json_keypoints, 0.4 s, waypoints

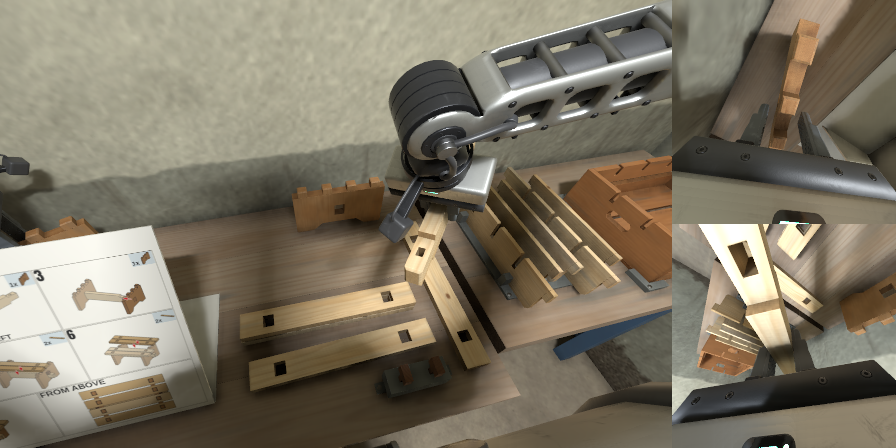R 365 -227 224, 21 -41 -89, 64 74 -19, 22. L 534 477 108, 0 1 -100, -92 -38 0, 42. Base. Head -12 50. Camera 116 -16 533, 63 -13 -77, -21 -98 0
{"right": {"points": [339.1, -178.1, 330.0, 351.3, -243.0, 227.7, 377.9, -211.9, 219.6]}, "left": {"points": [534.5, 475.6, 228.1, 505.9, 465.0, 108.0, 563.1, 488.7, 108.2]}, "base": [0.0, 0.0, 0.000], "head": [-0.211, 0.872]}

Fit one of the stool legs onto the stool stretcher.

{"right": {"points": [338.8, -177.9, 330.4, 358.1, -234.9, 226.1, 370.9, -220.0, 222.2]}, "left": {"points": [534.7, 475.6, 217.7, 506.4, 464.9, 97.5, 563.6, 488.6, 97.9]}, "base": [-0.2, 0.0, 0.000]}
